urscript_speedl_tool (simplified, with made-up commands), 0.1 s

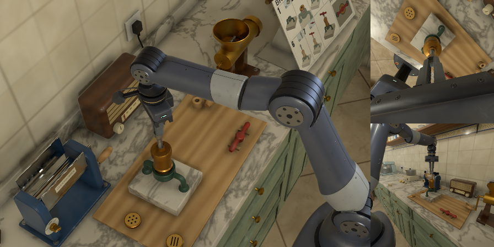R -122 1014 832, 0 100 0, -44 0 90, 9. Base. Camera 1296, -4 77 64, 100 5 0

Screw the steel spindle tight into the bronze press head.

speedl(in_tool([-0.001, -0.001, 0.004, 0.02, -0.02, 1.96]), a=5)
rq_move(255)
set_base([0.000, 0.000, 0.00])
